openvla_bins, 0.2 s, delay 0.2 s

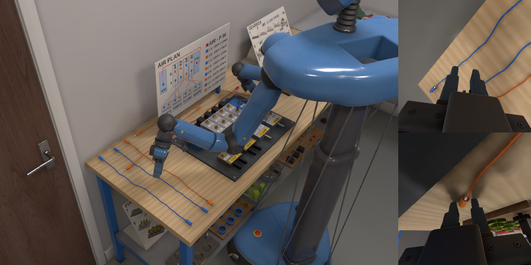R 334 -220 2154, 56 52 64, -24 -64 73, 24. L -171 168 1561, -20 92 33, 10 -32 94, 23. Base. Camera 1279, 2 -75 -66

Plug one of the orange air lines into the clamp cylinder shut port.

128 129 128 128 128 128 66 128 128 128 128 128 128 64 128 128 128
